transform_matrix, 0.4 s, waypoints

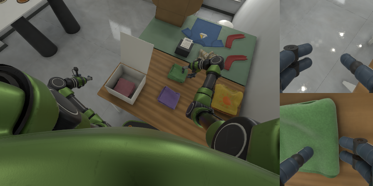R 600 -293 49, 6 19 -98, -32 -93 -20, 37, tips 0 -27 145, 12 26 147, -12 26 147. L 409 457 135, 63 27 -73, 22 -96 -17, 40, tips 0 29 146, 12 -28 146, -12 -28 147. Base. Camera 88 8 821, 35 5 -93, 15 -99 0
right matrix: 0.946 -0.319 0.063 0.600 -0.325 -0.927 0.187 -0.293 -0.001 -0.197 -0.980 0.049; gripper: 0.037; thumb: 0.000 -0.027 0.145; index: 0.012 0.026 0.147; middle: -0.012 0.026 0.147
left matrix: 0.747 0.219 0.627 0.409 0.053 -0.961 0.273 0.457 0.662 -0.171 -0.730 0.135; gripper: 0.040; thumb: 0.000 0.029 0.146; index: 0.012 -0.028 0.146; middle: -0.012 -0.028 0.147
base: 0.000 0.000 0.000

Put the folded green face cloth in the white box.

right matrix: 0.945 -0.320 0.066 0.600 -0.326 -0.928 0.177 -0.293 0.005 -0.189 -0.982 0.023; gripper: 0.036; thumb: 0.000 -0.027 0.146; index: 0.012 0.026 0.146
left matrix: 0.748 0.214 0.628 0.409 0.054 -0.963 0.264 0.458 0.661 -0.164 -0.732 0.135
